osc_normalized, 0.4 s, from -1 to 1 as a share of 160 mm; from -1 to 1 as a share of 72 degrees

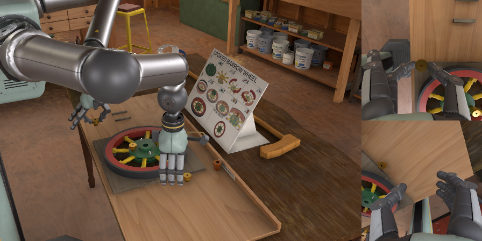R 407 -363 928, 0 0 -100, -49 -87 0, 64, tips 0 -42 145, 23 40 146, 0 40 146, -23 40 147. L 285 131 869, 2 28 -96, 100 -7 0, 21, tips 0 20 144, 23 -90 140, 0 -19 146, -23 -88 140. Base. Camera 84 -1168 1587, 34 80 -49, 92 -40 0

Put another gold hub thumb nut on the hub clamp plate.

[0.000, 0.000, 0.000, 0.000, 0.000, 0.000, -0.02, 0.000, 0.000, 0.000, 0.000, 0.000, 0.000, 0.000, 0.000, 0.000, 0.000, 0.000, 0.000, 0.468, -0.444, 0.107, -0.001, 0.001, 0.021, 0.90, 0.000, 0.000, 0.000, 0.000, 0.032, 0.016, 0.000, 0.008, -0.003, 0.000, 0.036, 0.015, 0.000, 0.000, 0.000]
